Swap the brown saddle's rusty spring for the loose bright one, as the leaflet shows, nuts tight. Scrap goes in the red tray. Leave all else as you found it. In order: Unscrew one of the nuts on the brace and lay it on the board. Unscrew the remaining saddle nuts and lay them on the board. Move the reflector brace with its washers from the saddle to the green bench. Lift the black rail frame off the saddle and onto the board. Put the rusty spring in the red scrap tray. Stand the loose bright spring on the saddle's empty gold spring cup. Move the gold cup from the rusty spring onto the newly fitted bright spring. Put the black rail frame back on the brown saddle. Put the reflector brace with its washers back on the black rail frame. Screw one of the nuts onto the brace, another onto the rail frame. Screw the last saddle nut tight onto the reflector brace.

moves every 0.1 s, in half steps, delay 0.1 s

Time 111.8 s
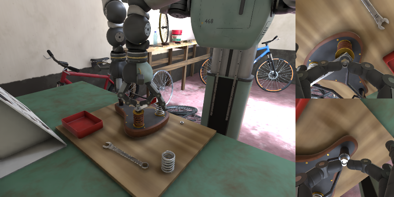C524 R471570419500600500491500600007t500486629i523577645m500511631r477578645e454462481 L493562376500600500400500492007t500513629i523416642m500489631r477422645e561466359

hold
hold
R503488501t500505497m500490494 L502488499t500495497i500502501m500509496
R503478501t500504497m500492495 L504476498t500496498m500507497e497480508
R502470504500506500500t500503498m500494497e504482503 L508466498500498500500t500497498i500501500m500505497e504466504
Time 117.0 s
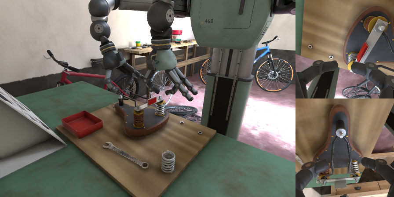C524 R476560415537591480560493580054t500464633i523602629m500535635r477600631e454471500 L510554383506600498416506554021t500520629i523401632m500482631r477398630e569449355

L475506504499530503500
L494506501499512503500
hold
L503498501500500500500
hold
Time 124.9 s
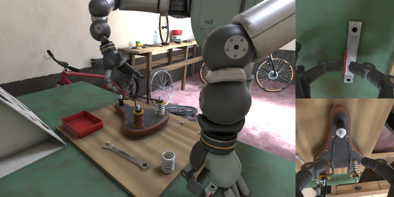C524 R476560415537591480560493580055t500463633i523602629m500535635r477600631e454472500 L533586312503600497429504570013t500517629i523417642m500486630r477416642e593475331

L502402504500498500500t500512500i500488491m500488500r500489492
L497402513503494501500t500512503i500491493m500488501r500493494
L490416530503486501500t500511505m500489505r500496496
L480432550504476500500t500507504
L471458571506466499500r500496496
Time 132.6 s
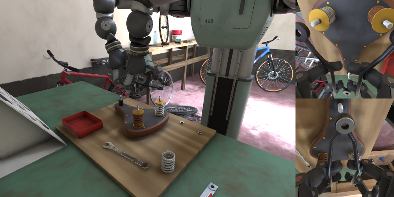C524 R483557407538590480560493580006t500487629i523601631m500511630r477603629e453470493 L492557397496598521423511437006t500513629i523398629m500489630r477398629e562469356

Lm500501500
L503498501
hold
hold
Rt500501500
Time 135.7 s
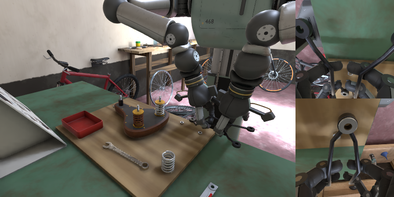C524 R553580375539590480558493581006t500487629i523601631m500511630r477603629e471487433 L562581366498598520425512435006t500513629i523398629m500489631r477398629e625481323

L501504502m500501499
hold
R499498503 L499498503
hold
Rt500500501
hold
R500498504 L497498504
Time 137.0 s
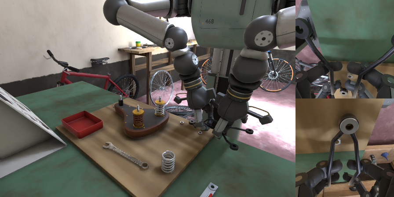C524 R552582376539590480558493581006t500487629i523601631m500511630r477603629e471489434 L561582366498598520425511435007t500513629i523398629m500489630r477398629e624482323

R497512499496492496500 L499510503495494498500
R496516500496492496500 L499512503495492498500
R496514500495492498500 L499510503495492498500
R498510501e499504503 L499506503
R501506502e500500500
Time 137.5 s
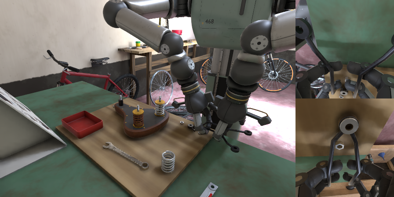C524 R551585375542588479553495585006t500487629i523601631m500511630r477603629e470491435 L561585366498599516429510430006t500513629i523398629m500489631r477398629e622484324

R501502502499500498500 L501498502
R501502502
hold
hold
hold
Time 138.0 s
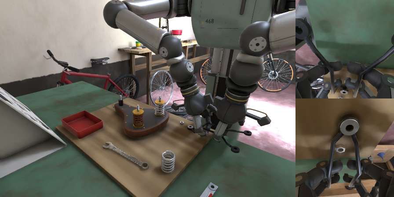C524 R551587375543588479552495585006t500488629i523601631m500511630r477603629e470492436 L561586366498599516429510430006t500513629i523398629m500489631r477398629e622484324

Rt500496500m500504500 Lt500500499
Rt500493500m500507500
Rt500489501m500510500
Rt500488500m500511500
Rt500487500m500512500
Rt500487500m500512500
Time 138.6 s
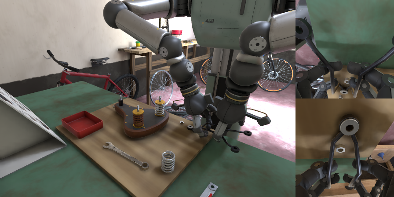C524 R552586375543588479552495585026t500477629i523601631m500521630r477603629e470492436 L561585366498599516429510430006t500513629i523398629m500489631r477398629e622484324

Rt500487505m500512505
hold
Rt500494503 Lt500499500
Rt500498501m500502501
R500492504
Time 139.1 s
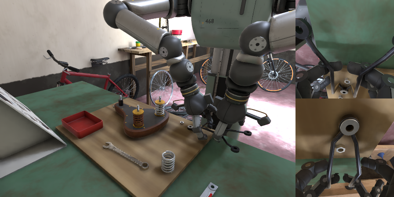C524 R551586375543588479552495585054t500463633i523601631m500535635r477603629e470492436 L561585366498599516429510430006t500513629i523398629m500489631r477398629e622484324

R500478504
R499452503
R501426502 Lt500500501
R496408502499498503500t500500499e492434502
R490402503498494505500t500499500
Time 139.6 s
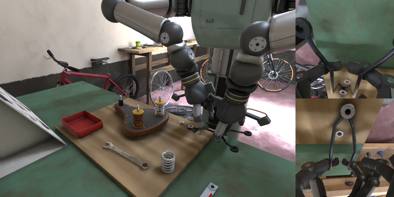C524 R551574375543588479552495585054t500463633i523601631m500535635r477603629e469486437 L561585366498599516429510430006t500512629i523398629m500489631r477398629e622484324

R475412504496484509500t500503496i500502498m500497496
R455432505495472516500t500503498i500501499m500497499r500499501
R433456505491460522500t500505498i500499500m500493499r500496504 Lt500500499
R416478506491448527500t500501498i500502498m500498498r500500501
R404490505491440531500t500500502m500498499
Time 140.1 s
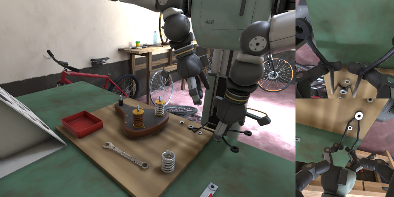C524 R539556376535592483530507595047t500467631i523599633m500531634r477601630e467468440 L561585366498599516429510430006t500513629i523398629m500489631r477398629e622484324

R402496505494438532500t500502501i500502499m500495497r500499501e508448503
R402498505496436531500t500500499i500504496m500501498r500501499e513450498 Lm500500499
R403498506496436529500t500502499i500503498m500497498r500501499e513452500
R404498505500436527500t500499498i500503497m500504499r500502498e514462497
R403496504502436526500m500503500e518466491
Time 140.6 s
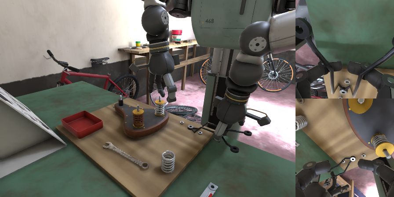C524 R512556377515599492468512594043t500468630i523602630m500529630r477601631e468454442 L561586366498599516429510430006t500513629i523398629m500489630r477398629e622484324

R413500505504442522500t500499499
R428502505505452520500r500503497 Lm500500501
R453508505504466513500
R477518503504482507500i500503498
R492518502
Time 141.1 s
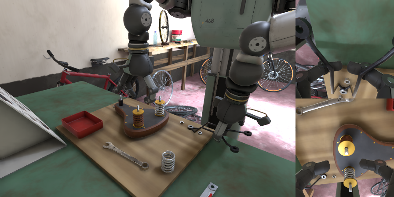C524 R493557378501600500430501572047t500467629i523599632m500531630r477601631e472447440 L561586366498599516429510430006t500513629i523398629m500489631r477398629e622484324

R499508503498498501500i500504496
Ri500502498 Lt500499500
R502498504500500500500
Lm500500499
hold
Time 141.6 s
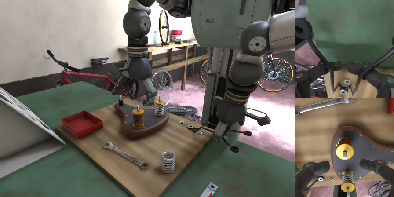C524 R492559378500600500429500570047t500467629i523603629m500531630r477601631e472449440 L561585366498599516429510430006t500512629i523398629m500489631r477398629e622484324

hold
R499512503
R498528501
R498542501 Lm500501500
R498550501
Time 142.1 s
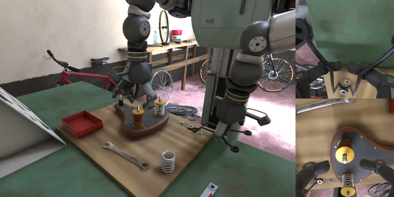C524 R492563378500600500429500570047t500467629i523603629m500531630r477601631e472451439 L561585366498599516429510430006t500512629i523398629m500489630r477398629e622484324

R501546502 Lt500500499
R501534502t500501500m500499500r500502498
R501518502498498501500t500504500m500495500 Lt500501499
R501504502498496501500 Lt500501500
Rm500495500
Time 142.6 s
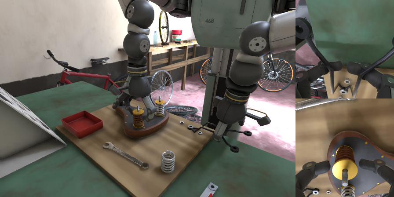C524 R492573378500600500428500570044t500468629i523603629m500529630r477600632e472457436 L561585366498599516429510430006t500513628i523398629m500489631r477398629e622484324

R499496503500500500500t500506500m500495500
R499498503500502500500m500495500
R501498502m500495500
R501498502500502500500t500503500m500499501
Rt500500499i500499501m500498499
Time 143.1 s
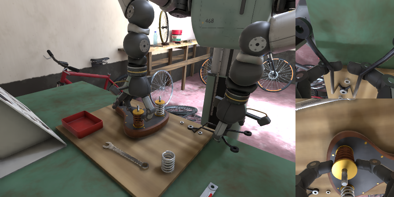C524 R491573378500600500428500570033t500473629i523603629m500524631r477600632e472457436 L561585366498599516429510430006t500513629i523398629m500489631r477398629e622484324

Rt500501498i500495504m500495497r500500499
R502498504500502500500t500503498i500494505m500491496r500496503 Lt500500501
R501488502i500494505m500492497r500494505
R501474502t500505498i500494505m500492497r500494504 Lt500499501
R501462502t500506498i500494505m500492498r500496503 Lt500499500
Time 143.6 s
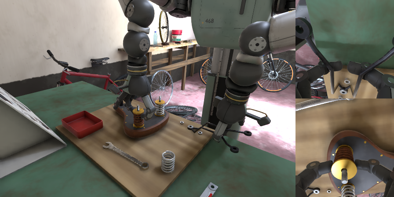C524 R491571378500600500429500571031t500473629i523597634m500522630r477593637e472457436 L561586366498599516429510430007t500513629i523398629m500489631r477398629e622484324

R502458504i500493505
R502456504i500493504r500495503
R501454502i500494504m500492497r500498501
R501448502i500494504
R502444504i500493504r500498501e508464512 Lt500499499
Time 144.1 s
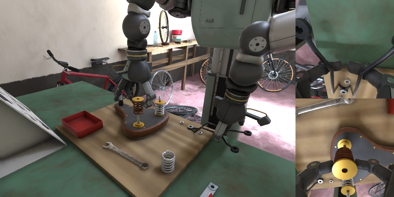C524 R492560378500600500429500571031t500474629i523588640m500522631r477587641e472450439 L561585366498599516429510430006t500513630i523398629m500489631r477398629e622484324

R500450504i500496502r500496502 Lm500500499
R500464504
R501480502i500498501r500496502
Ri500497501r500496502
hold
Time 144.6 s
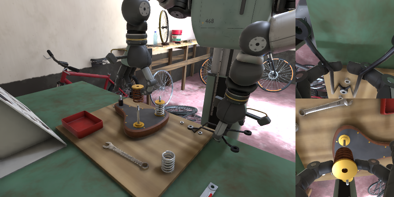C524 R492551378500600500429500571031t500474629i523582643m500522631r477584643e473444442 L561585366498599516429510430006t500512629i523398629m500489630r477398629e622484324

Rr500496502
Ri500497501
hold
R492498506 Lm500500501
R478498509
R453498517
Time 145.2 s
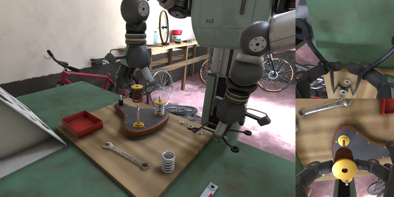C524 R490551378500600500429500571031t500474629i523578645m500522631r477580645e473444442 L561585366498599516429510430006t500512629i523398629m500489631r477398629e622484324

R425498524 Lm500501500
R408498530e469520540
R400498532e468524543 Lt500500499
R400498532e469532540 Lm500501499
R400496532e476526532
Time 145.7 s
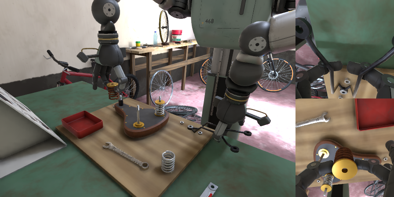C524 R468551385501600500429501571031t500474629i523577645m500522631r477579645e466447452 L561585366498599516429510430006t500512629i523398629m500489631r477398629e622484324

R400498532
R402500531
R415510527e487528511
R435528522e487538502 Lt500500501
R458554514e489546492
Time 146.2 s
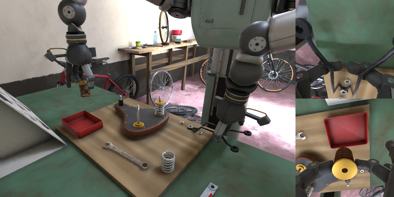C524 R442553392500600500429501571031t500474629i523577645m500522631r477579645e461452460 L561586366498599516429510430006t500513628i523398629m500489631r477398629e622484324

R480576505e489560487
R496578502e492562484
R503556501
R503530501
R503510501
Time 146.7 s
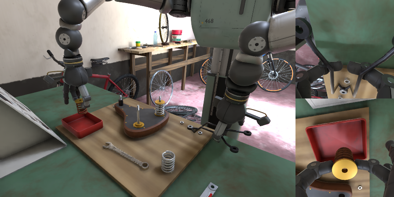C524 R438570393500600500429500571031t500474629i523577645m500522631r477579645e458465458 L561585366498599516429510430006t500513629i523398629m500489631r477398629e622484324

R504500503
Rt500505499m500491496r500499500
Lm500500499
hold
Lt500499499
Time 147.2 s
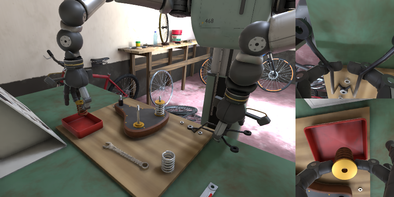C524 R438571394500600500429500571031t500474629i523577645m500522630r477578645e458466458 L561585366498599516429510430006t500513629i523398629m500489630r477398629e622484324

R504496500 Lm500499500
hold
Lm500500501
R501498502
hold
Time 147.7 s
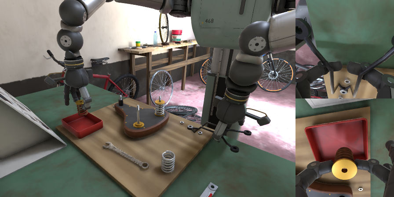C524 R438571393500600500429500571031t500474629i523577645m500522630r477578645e458466458 L561585366498599516429510430006t500512629i523398629m500488631r477398629e622484324

hold
R500512504
R496526506
R496538506
R497540504 Lm500501499
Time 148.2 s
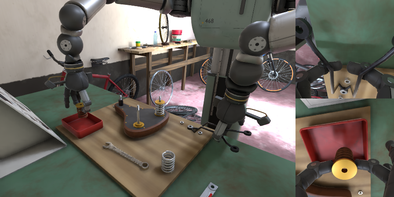C524 R437575394500600500429500571031t500474629i523577645m500522630r477578645e458468458 L561585366498599516429510430006t500512629i523398629m500489631r477398629e622484324

R501534502
R503522501
R503508501
hold
Lt500501500
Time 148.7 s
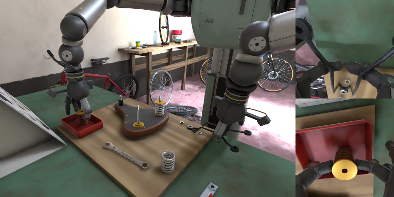C524 R437582394500600500429500571030t500474629i523577645m500522630r477578645e458472456 L561585366498599516429510430006t500512629i523398629m500489631r477398629e622484324

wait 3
Rt500504499m500493497r500499500 Lt500499500
Rt500501499m500498499r500499500
R503500501500498500500t500499500m500500501r500501500
Rm500501500r500501500
R502498504500500500500t500499500
R502498504t500499500m500501499
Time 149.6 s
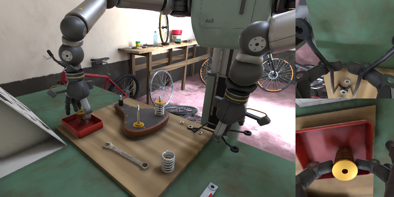C524 R437582394500600500429500570033t500473629i523577645m500523631r477579645e458472456 L561585366498599516429510430006t500513629i523398629m500489631r477398629e622484324

R503496501500502500500t500496501m500503500
R503482501t500492500i500508496m500508500r500508496
R503460501t500491503i500514492m500509502r500514492
R501430502t500495501i500514492r500516490
R504408503i500513492r500513491
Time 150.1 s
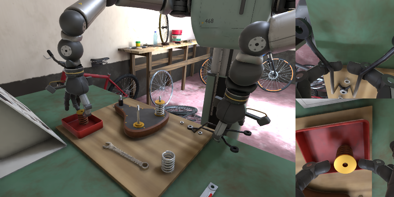C524 R437576394500600500429500571047t500466630i523586641m500531631r477587640e458470457 L561585366498599516429510430006t500513629i523398629m500489631r477398629e622484324

R510408497i500510493r500511492
R520420490i500508494r500508494
R539446471i500507495r500506495
R560472454i500505496
R579490443i500504497
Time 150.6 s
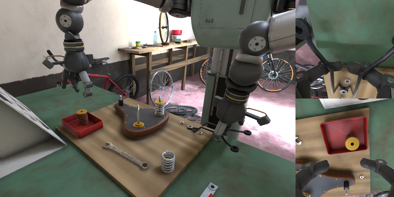C524 R443557390500600499429500571050t500465630i523600631m500533632r477601630e459459459 L561585366498599516429510430006t500513629i523398629m500489631r477398629e622484324

R585496437i500501499
R588498438i500503497
R589498437i500502498e537500430
R588498436
R587498436
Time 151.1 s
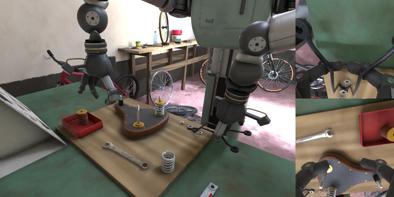C524 R466556372500600500429500571050t500465630i523601631m500533632r477602629e466459444 L561586366498599516429510430006t500513629i523398629m500489631r477398629e622484324

R587500436
R587498436
R588498436
R588498438
R589498437
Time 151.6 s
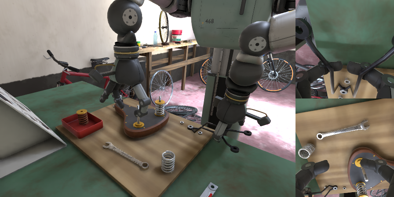C524 R489556354500600500429500571050t500465630i523601631m500533632r477602629e479460426 L561585366498599516429510430006t500513629i523398629m500489631r477398629e622484324

R586500439e584500436
R580504442e588502440
R571510449
R552532465
R529552481
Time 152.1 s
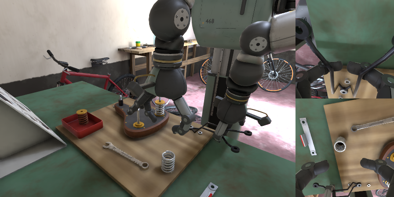C524 R511558338500600500429500571050t500465630i523601631m500533632r477602629e500462410 L561585366498599516429510430006t500513629i523398629m500489631r477398629e622484324

R512552492
R503540501
R500522504
hold
Lm500500501
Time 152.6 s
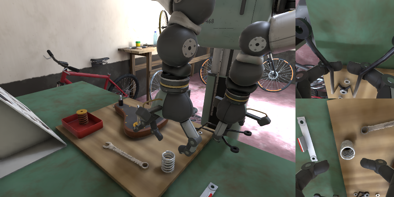C524 R513569336500600500429500571050t500465630i523601631m500533632r477602629e506470406 L561585366498599516429510430006t500513629i523398629m500489631r477398629e621484324

hold
hold
hold
R498498505 Lm500500499
R496498506
hold
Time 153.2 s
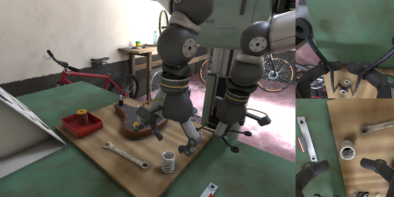C524 R513569336500600500429500571050t500465630i523601631m500533632r477602629e505470406 L561586366498599516429510430006t500513629i523398629m500489632r477398629e622484324

hold
Lm500501499
hold
R501504506
R499516512
R499532512
R498546510
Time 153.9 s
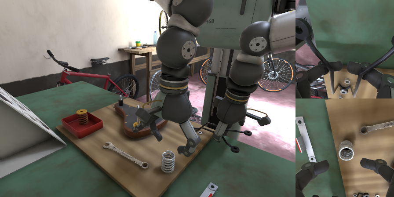C524 R513571337500600500429500571050t500465630i523601631m500533632r477602629e504471407 L561585366498599516429510430006t500513629i523398629m500489630r477398629e622484324

R501548506
R500540504
R502524504500498500500t500503499i500502498m500496499
R500510504500496500500t500505499m500495499
hold
